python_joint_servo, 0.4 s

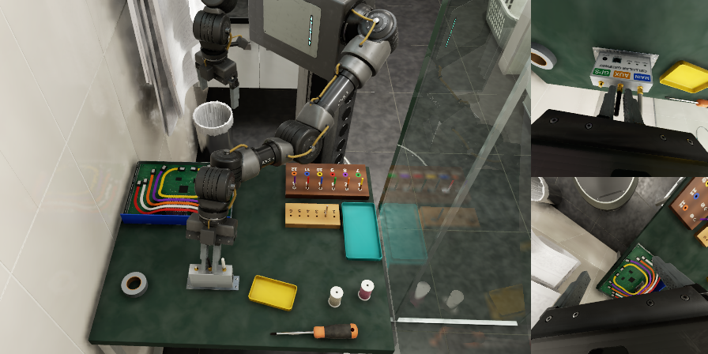R joints 142 -8 -129 101 -35 43 -158, 456 12 236, 0 0 -100, 0 100 0, 110. L joints 62 2 -18 50 37 -85 5, 798 305 91, 45 26 -85, -51 86 -1, 15. Torso joints 655. Camera 1111 763 1077, -47 -42 -77, -66 75 0
right.servo_j([2.476, -0.132, -2.248, 1.760, -0.602, 0.744, -2.759])
right.gripper.move(0.110)
left.servo_j([1.076, 0.035, -0.318, 0.873, 0.640, -1.481, 0.082])
left.gripper.move(0.015)
torso.move(0.655)

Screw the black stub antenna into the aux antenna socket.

right.servo_j([2.475, -0.134, -2.247, 1.760, -0.602, 0.744, -2.758])
left.servo_j([1.321, -0.078, -0.431, 0.290, 0.602, -1.369, 0.651])
